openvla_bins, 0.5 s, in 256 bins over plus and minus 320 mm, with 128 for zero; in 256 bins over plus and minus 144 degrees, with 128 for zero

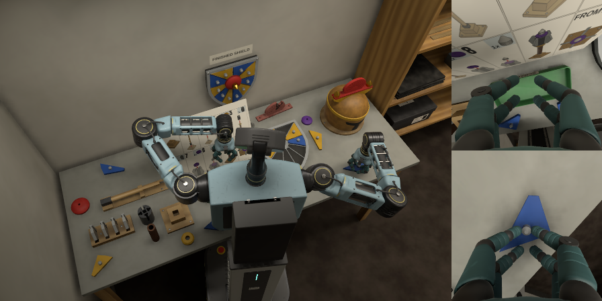R 613 79 1737, 0 56 83, 80 50 -34, 13, tips 19 -15 131, 19 14 131, -19 12 130, -19 -12 130. L -5 25 1646, 0 56 83, 99 -11 7, 22, tips 19 19 131, 19 -19 131, -19 -19 131, -19 19 131. Base. Camera 1515, 0 -56 -83

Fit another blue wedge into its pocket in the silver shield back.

116 100 103 128 113 107 24 128 128 128 128 128 128 128 128 128 128 128 128 128 128 128 128 128 128 50 128 128 128 128 128 128 128 128 128 128 128 128 128 128 128
